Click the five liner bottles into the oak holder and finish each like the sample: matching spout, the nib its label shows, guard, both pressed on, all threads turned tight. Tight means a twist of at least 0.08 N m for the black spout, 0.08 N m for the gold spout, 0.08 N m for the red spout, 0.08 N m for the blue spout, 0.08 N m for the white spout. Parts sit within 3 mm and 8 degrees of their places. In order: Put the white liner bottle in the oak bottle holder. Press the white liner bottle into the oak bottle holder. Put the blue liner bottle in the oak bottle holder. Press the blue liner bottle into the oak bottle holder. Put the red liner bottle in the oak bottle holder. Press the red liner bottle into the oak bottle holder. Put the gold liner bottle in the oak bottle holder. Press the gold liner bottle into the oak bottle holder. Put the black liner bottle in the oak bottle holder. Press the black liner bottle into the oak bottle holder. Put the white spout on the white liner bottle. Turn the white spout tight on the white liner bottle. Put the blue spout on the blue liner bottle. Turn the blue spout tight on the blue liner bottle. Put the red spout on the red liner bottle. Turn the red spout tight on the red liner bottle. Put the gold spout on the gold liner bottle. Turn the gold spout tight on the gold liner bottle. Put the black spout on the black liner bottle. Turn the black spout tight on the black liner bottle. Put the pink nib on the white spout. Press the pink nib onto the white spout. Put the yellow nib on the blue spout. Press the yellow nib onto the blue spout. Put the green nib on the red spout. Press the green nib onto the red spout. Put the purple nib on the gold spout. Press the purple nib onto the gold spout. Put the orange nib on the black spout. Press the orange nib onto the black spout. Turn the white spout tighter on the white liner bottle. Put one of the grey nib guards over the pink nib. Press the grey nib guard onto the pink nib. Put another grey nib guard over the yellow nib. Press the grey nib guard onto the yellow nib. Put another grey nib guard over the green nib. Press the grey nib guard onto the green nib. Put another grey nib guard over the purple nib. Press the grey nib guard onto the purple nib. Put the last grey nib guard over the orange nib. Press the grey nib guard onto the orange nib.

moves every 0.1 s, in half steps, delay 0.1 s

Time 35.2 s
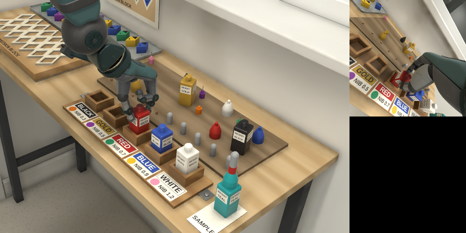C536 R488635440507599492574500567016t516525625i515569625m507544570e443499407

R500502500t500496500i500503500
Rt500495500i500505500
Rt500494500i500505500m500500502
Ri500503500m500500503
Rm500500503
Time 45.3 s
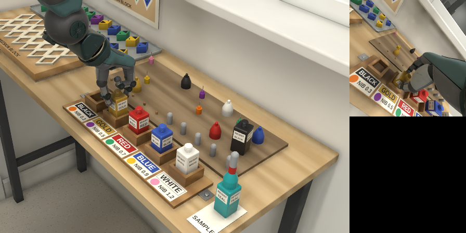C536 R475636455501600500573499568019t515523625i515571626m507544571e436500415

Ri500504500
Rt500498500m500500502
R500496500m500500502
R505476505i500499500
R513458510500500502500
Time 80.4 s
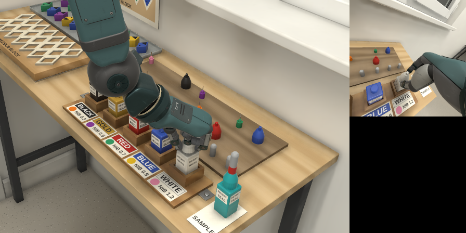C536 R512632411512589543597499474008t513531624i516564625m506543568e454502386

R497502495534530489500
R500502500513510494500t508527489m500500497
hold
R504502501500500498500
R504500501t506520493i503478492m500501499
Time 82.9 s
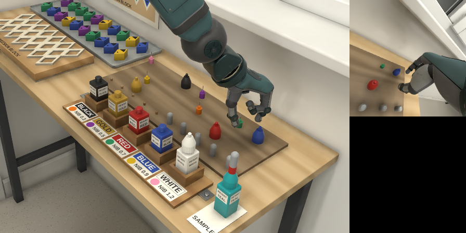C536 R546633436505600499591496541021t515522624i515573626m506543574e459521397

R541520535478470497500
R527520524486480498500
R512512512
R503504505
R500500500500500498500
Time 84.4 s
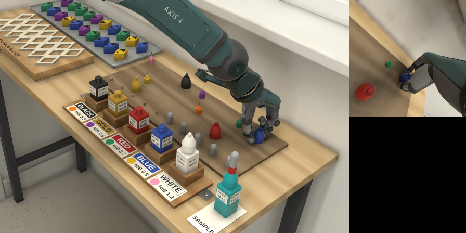C536 R553648442507599489583500555013t515526624i515566625m506543574e461544400

Rt500503500i500495500
Rt500501500i500498500
R498498500t500505499i501495499m500500498
R488486496500500500500t500507498i501493498m500500497
R473472492m500500497
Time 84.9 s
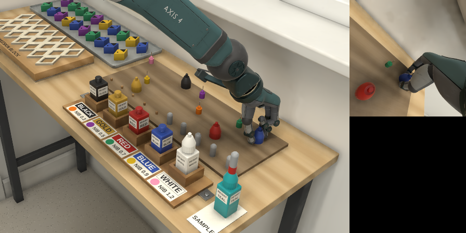C536 R552647441507599489583500555011t515528624i515564626m506543572e461542400

R448462486500498500500t501509498i501492498m500500497
R422460478m500500497
R401456471500498500500m500500497
R392456467m500500497
R388456467500496502500
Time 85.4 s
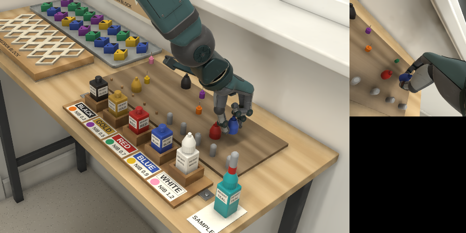C536 R531636435509599490583499556010t515528624i515564625m507544568e455514399

R388458467498496502500m500500497
R391460469498496502500
R401466471500496502500m500500497
R423478476
R444490483500498502500
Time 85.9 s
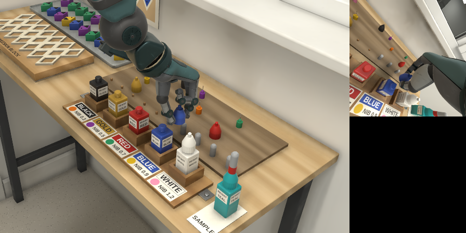C536 R504627427509599490581499559010t515528624i515564625m507544564e445494396

R471498493m500501499
hold
hold
R502500500500500502500
R500500500
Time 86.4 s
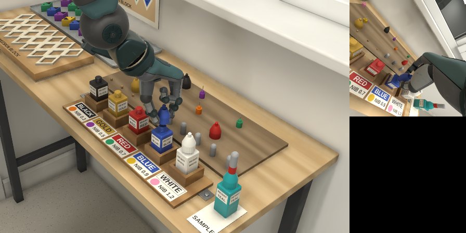C536 R500626426508599489580500560011t515528624i515564625m507544563e444493396

hold
R500502500
R498508498502502502500
R498516498501506504500
R498518500
R500514500504504503500
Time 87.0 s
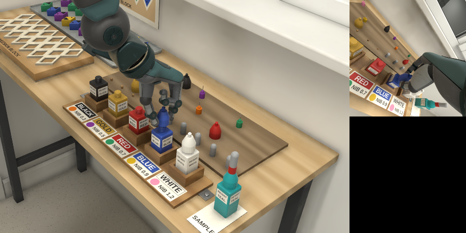C536 R500629426506599490582501558011t515528624i515564625m507544563e445495397

R500506498513520506500
R501502494523536510500
R501502494528544512500t503507499
R501502492530546513500
R501502492533546509500
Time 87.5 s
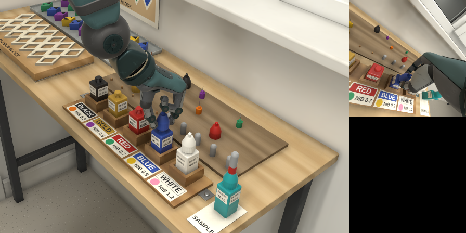C536 R500630426498600507594500534011t514529624i515564626m507544563e446496395

R499504494531542507500t502505499i501493498
R499502496519526505500t500502500i500498500
R498500498508510501500t499499500i500501500
R500500498502502500500t499497500i500503500
Rt500495500i500505500
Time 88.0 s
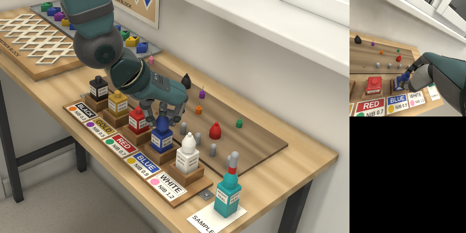C536 R500630426498597525599500510012t514528624i515566626m507544563e447496395

Rt500493500i500507500m500499505
R500500500t501496500i500505500m500500506
Ri500502500m500500507
R501500504498498502500m500500506
R515504521487486506500m500499505
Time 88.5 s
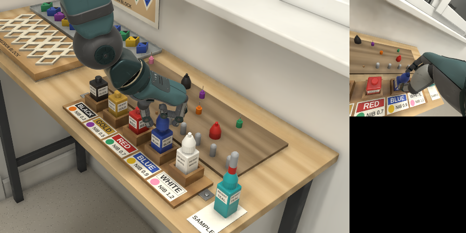C536 R500630426497597525599500510021t515522624i515573626m507544570e447496395

R531508537476472511500
R539506536472466514500
R541504524471466516500
R536504503473470518500t498506499
R529504484475472516500t494507499
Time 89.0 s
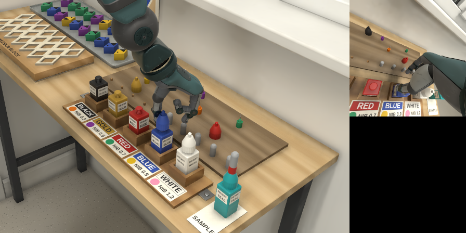C536 R507632432482598500593517533025t521518625i515572626m507543574e449502398

R509502469484484510500t490504499
R489502464495496503500t489498500
R469502475t493494501
R463502492500498500500t497493501
R466502511500496500500t500494501
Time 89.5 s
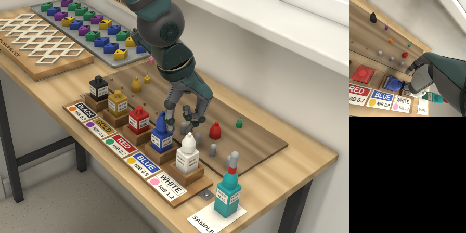C536 R506632425477597490588525539016t510526623i515572626m507543574e449500396

R474502526500494500500t504494501
R491500535500494500500t506497501
R511500536500494500500t508501501
R527500524500498500500t506504500
R537498508500502500500t504508499
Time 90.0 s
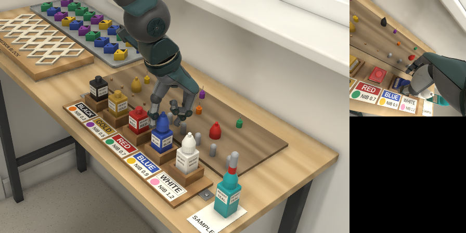C536 R503633432477597488586526544029t515514625i515572626m507543574e449502400

R536498487500506500500t500510499
R527500472500508500500t495509499
R508502463500506500500t492506499
R490504460500504500500t490500500
R470504473t490494501
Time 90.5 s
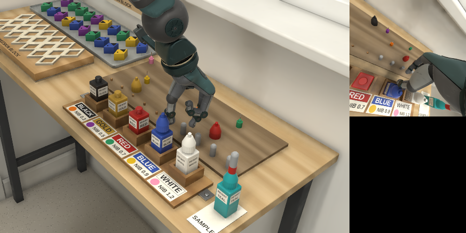C536 R510632427476597489588526540011t520531622i515572626m507543574e451502396

R458502494500498500500t492490502
R463502515500494500500t496489502
R475502529500492500500t502490502
R495500536500494500500t506494501
R513500534500496500500t508499500
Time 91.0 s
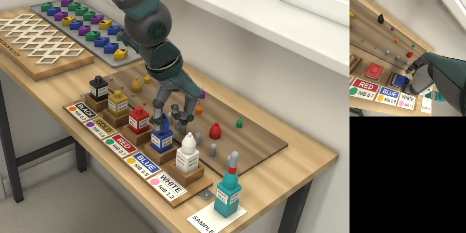C536 R502633429477597488586526543026t507517624i515572626m507543574e448501398

R529500523t508504500
R538498506500502498500t505509499
R535498483500506498500t501512499
R525500467500508500500t495513499
R506500462500506500500t489509499
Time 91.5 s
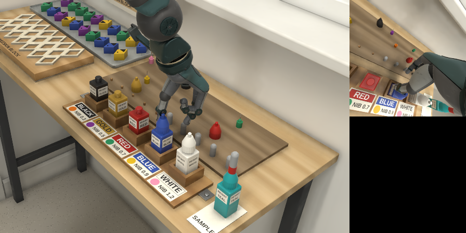C536 R509633431477597489587526542023t529519624i515572626m507543574e450503398

R488504462500504500500t485504500
R472506471t482497501
R460508486498492498500t480490502
R450506496496470483500t483482504
R447502500491450466500t488475505
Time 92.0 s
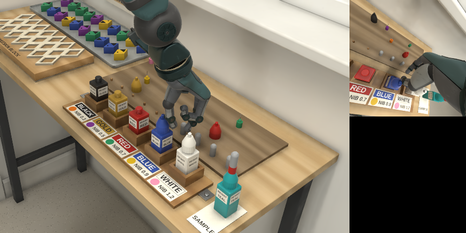C536 R506632425479597489587524542000t513542619i515572626m507543574e449499396

R457500502488440458500t496473505
R477496507487442453500t504488502
R487498506485446453500t508500501
R488500502483452455500t508505500m499501501
R492500499488470472500t506505500
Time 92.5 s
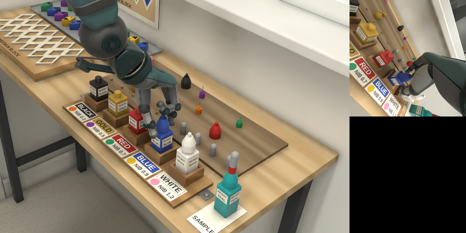C536 R500632426527594478560502580025t511517625i515572626m507543574e446497399

hold
Rt501502500
R500502500500500500500
hold
hold
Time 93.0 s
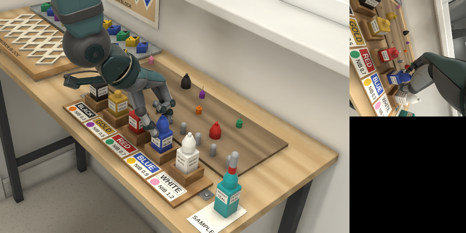C536 R499632426537590477552500585022t515521625i515572626m506544574e446498400

R502500502t500506500i500493500
R503500505
Rt500506500i500493500
R500500500504504503500t500506500i500493500
R504498499513524518500t500505500i500493500
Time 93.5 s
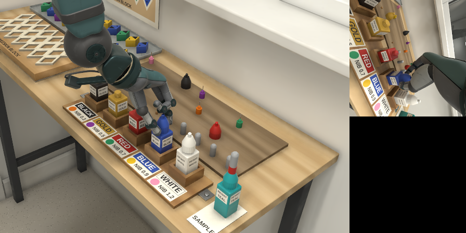C536 R500632426537590477553500585012t515527625i515566626m506544574e446498400

R509496497527548533500t501506498i501492497m500500499
R509498495539566538500t502516494i503482493m500500497
R507498491545576537500t504527490i504473489
R506498489548578530500t507529489i505473488m500500497
R502498488553578522500i502472488m500500497
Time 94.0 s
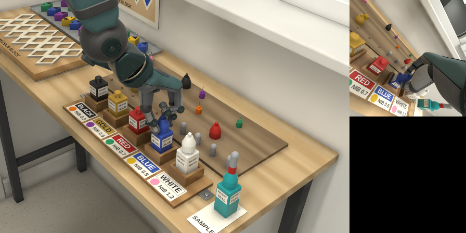C536 R500632426502600498589499546009t510529624i521562626m506544572e447497396

R500500488559578513500t511528490m501500497
R496502485562574507500t514528490i505473489m500500497
R495504483561564499500
R494506485557552495500t520526490m500500497
R495504493535530493500
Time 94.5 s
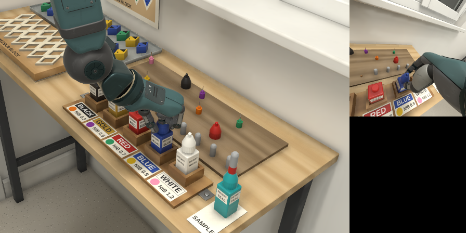C536 R500632425509587549599499483005t504534622i516563626m506544568e451502395

R498502498515512496500t520523492i504472488m500500497
hold
R502500500500500500500t521521492i504471487m500500497
hold
Rt522522492m500501498
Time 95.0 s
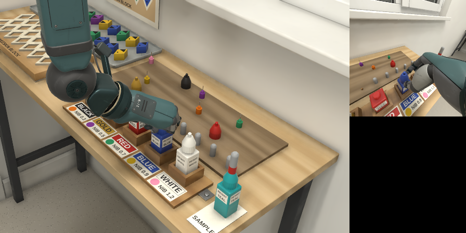C536 R500632425515581557597500474004t505535621i516564626m506544564e452504395

Rt514517495i504478492m500501500
Rt504506499i501493499m500500501
Rt497499500i500502501
Rt498497500i499504500
R501498506t500495500i500505500
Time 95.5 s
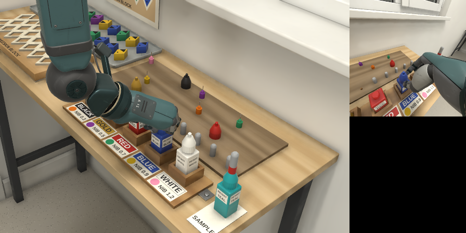C536 R500632425515581557596500474006t504534622i515565627m506544563e452504395

R501498504t506488502i500508499m500500502
R500492502t511487502i500506499m500499507
R500470500t511490502i500503499m500498508
R504446501498498500500t506497501m500499507
R512440504494496499500t502501500i500499500m500501504
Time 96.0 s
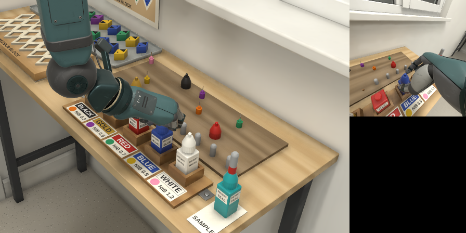C536 R500627425515581557597500474023t515520624i515573625m506543571e449498394

R521452511490492500500t500502500
R531476519484486500500m500501502
R545500525478480499500m500500501
R562518534470472499500
R573526539465468501500
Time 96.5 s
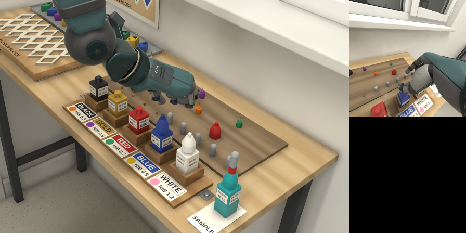C536 R508620429509588546599497487021t515521624i515572625m506544574e447495394

R578530542464464500500
R577530540465464501500
R566532534472468500500
R553536526478474499500
R534542517486482500500
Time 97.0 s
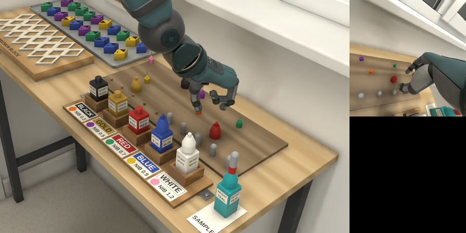C536 R527629438498598518598499519021t515522624i515572625m506544574e453509398

R517544509492492499500
R506530503498498500500
hold
hold
hold
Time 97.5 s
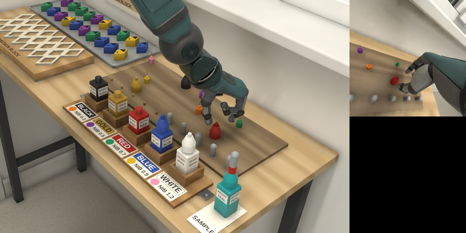C536 R531637440496599513597500525021t515522624i515572625m506544574e456516400

R497522510500498500500
R493544519500496500500
R493552517
R498544510500498498500t500504500i500495500
R499528504
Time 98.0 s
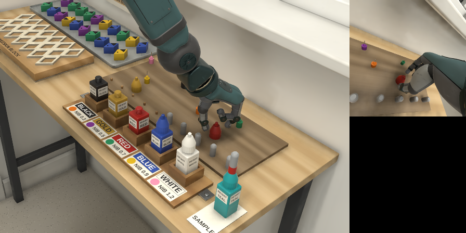C536 R529645443496599513596500527021t515522624i515572625m506544574e457524402

R500512502t500504500i500495500
R500504500t500504500i500495500
Ri500495500
Rt500503500i500495500
Rt500501500i500497499
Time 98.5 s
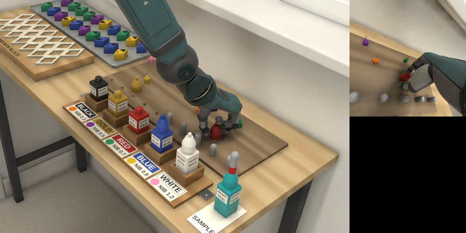C536 R530648443497599513596499528013t516527624i515565626m506544574e457526402

R498496500t500506499i501494498m500500498
R492474499t500508498i501493498m500500497
R480448499500498500500t500509498i501493498m500500497
R452436497500496500500m500500497
R424438494500494500500m500500497
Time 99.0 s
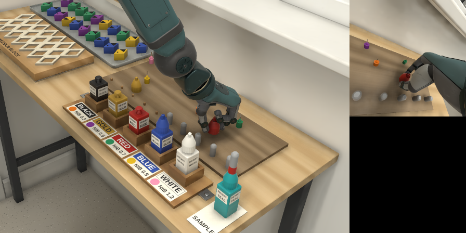C536 R526641443497599513596499528011t515528624i516564625m506544571e454515402

R400446493500492502500m500500497
R386454491500492502500
R386462491500490502500m500500497
R394470492500490500500
R414482495500492502500
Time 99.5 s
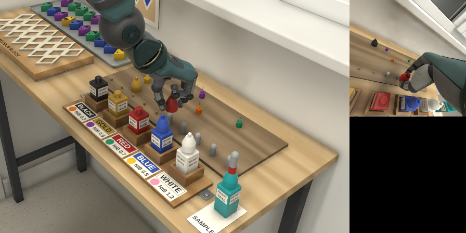C536 R499628441496599513594499535011t515527624i516564625m507544567e443495402

R438494499500494502500m500500497
R467500501
hold
R498500502t501508498m500501498
hold
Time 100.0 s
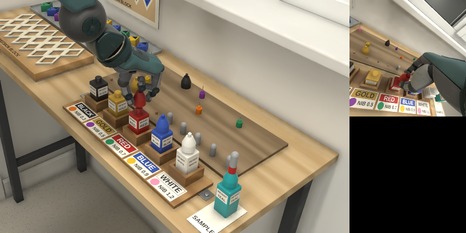C536 R488626440496599513592499539011t515528624i516564625m507544564e440492402

hold
hold
R500510500502504502500
R498520500503508505500
R498518500503506505500
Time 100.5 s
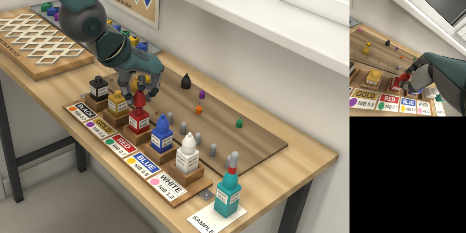C536 R488628440495599514593500537011t516528624i516564625m507545562e441494403

R500512500504506503500
R498508498516520502500
R499504494528536504500
R497504491536542505500
R497506493542544504500
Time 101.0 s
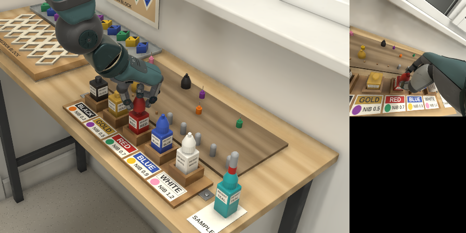C536 R488630440495595529598499518011t515528624i516564625m507545562e443497403

R495506493548546503500
R495506491551542500500t501505499i501494499
R497504493533526499500t500501500i500498500
R498502498512510500500t500499500i500501500
Rt500497500i500503500
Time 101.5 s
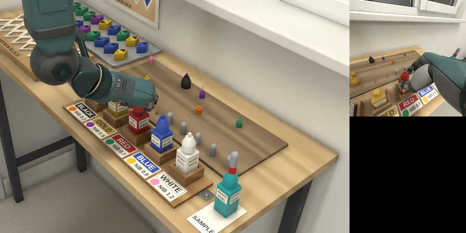C536 R488630440508579560599500486012t515528624i515565626m507545562e447503404

Rt500495500i500505500
Rt501494500i500506499m500499505
Rt501496500i500504499m500498507
Ri500502500m500498508
Rm500500506
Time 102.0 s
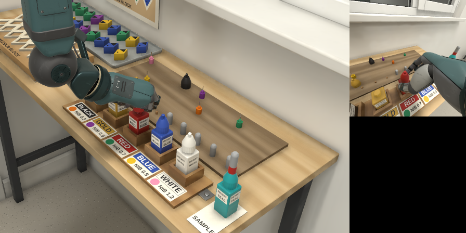C536 R487630440508579561599500486020t515522624i515572625m507543568e447503404

Rm500501505
hold
hold
R520500517484488500500
R538500530469476501500
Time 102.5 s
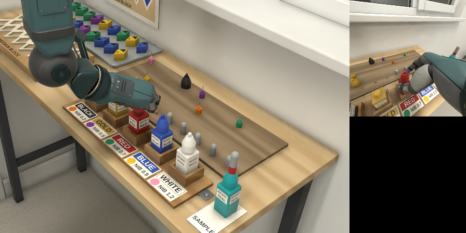C536 R488631440508580560599500487021t515522624i515572625m507544574e446502404

R544498527463472504500
R543496513463472504500
R535496495465472505500t498507500
R527496482467472505500t494512500
R510498475469470507500t491515500
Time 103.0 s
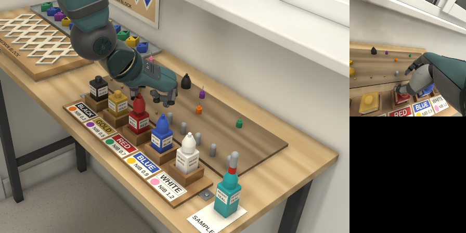C536 R496631443493595530599504512034t529509625i515572625m507544574e445499403

R493496481469466507500t483521500
R478496499470460510500t477527500
R470502526472456510500t485531497
R462506549472450510500t493508498
R469504556474452508500t498496500
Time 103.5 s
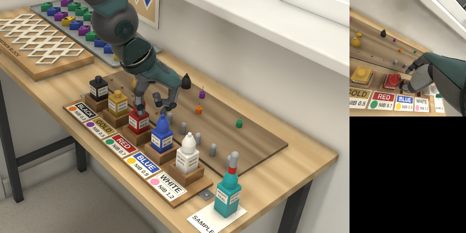C536 R493632439481598498589518541013t512530623i515572625m507544574e443497404

R490504551485468506500t508493502
R516502543t512500501
R533498525500500500500t509507500
R540498502500506500500t504511499
R534500479500508500500t499509499
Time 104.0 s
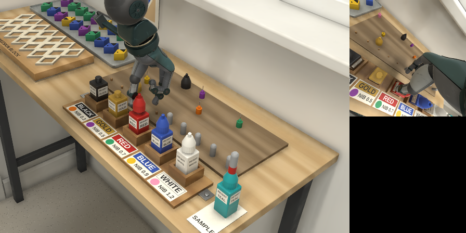C536 R493632448479597485579526555025t521518625i515572625m507544574e443502408

R522500465500508500500t494507499
R500502460500506500500t492501500
R479504464t491496500
R465504480t493491501
R458504498500496500500t497487502
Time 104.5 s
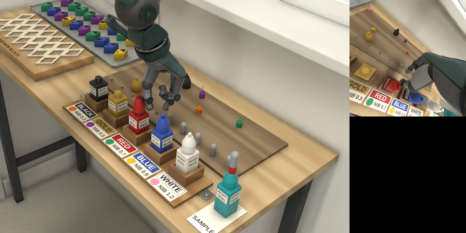C536 R495632441478597486582526552010t513533622i515572625m507544574e444499405

R467502519500494500500t502487503
R483502532500494500500t508491502
R505502535500496498500t509497501
R522500528t507502500
R534500513500502500500t504506500
